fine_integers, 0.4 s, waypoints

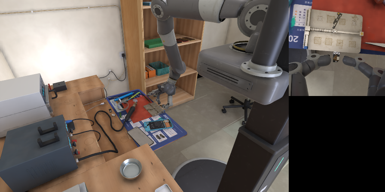R 500 84 7, 3 42 -91, 100 3 5, 25, tips 0 -25 158, 30 125 157, 0 23 160, -30 124 157. Camera -265 602 662, 75 -39 -53, -48 -88 -4
50001,8428,711,-19516,-20396,-4851,2516,0,-2522,15766,3034,12463,15702,0,2324,16004,-3034,12442,15704

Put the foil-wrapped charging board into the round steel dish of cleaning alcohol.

50023,8426,737,-19533,-20405,-4879,1479,0,-2022,15766,3034,12460,15659,0,1824,16004,-3034,12434,15740
